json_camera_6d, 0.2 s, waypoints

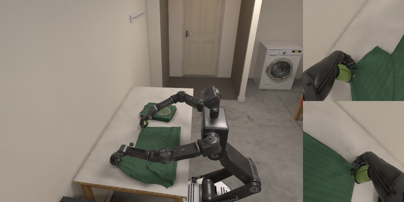R -65 254 1983, 8 87 48, -98 -3 21, 0, tips 17 47 117, 20 61 123, 4 64 123, -13 65 122, -28 67 109. L -255 483 1600, 6 87 48, 79 25 -56, 0, tips 17 -48 117, 21 -62 123, 4 -64 123, -12 -66 121, -28 -68 109. Base. Camera 1201, -6 -87 -49
{"right": {"position": [-0.065, 0.254, 1.983], "rotation": [-0.198, 0.489, -0.849, -0.977, -0.028, 0.212], "gripper": 0.000, "thumb": [0.017, 0.047, 0.117], "index": [0.020, 0.061, 0.123], "middle": [0.004, 0.064, 0.123], "ring": [-0.013, 0.065, 0.122], "little": [-0.028, 0.067, 0.109]}, "left": {"position": [-0.255, 0.483, 1.600], "rotation": [0.610, -0.418, 0.673, 0.790, 0.254, -0.559], "gripper": 0.000, "thumb": [0.017, -0.048, 0.117], "index": [0.021, -0.062, 0.123], "middle": [0.004, -0.064, 0.123], "ring": [-0.012, -0.066, 0.121], "little": [-0.028, -0.068, 0.109]}, "base": [0.000, 0.000, 0.000]}

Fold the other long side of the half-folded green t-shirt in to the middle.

{"right": {"position": [-0.061, 0.254, 1.982], "rotation": [-0.206, 0.491, -0.846, -0.976, -0.042, 0.213], "gripper": 0.009, "thumb": [0.015, 0.038, 0.122], "index": [0.020, 0.060, 0.124], "middle": [0.004, 0.064, 0.124], "ring": [-0.013, 0.059, 0.122], "little": [-0.028, 0.061, 0.109]}, "left": {"position": [-0.252, 0.484, 1.597], "rotation": [0.605, -0.418, 0.677, 0.794, 0.258, -0.551], "gripper": 0.007, "thumb": [0.016, -0.038, 0.122], "index": [0.020, -0.060, 0.124], "middle": [0.004, -0.062, 0.124], "ring": [-0.012, -0.061, 0.121], "little": [-0.028, -0.063, 0.109]}, "base": [0.001, 0.000, 0.000]}
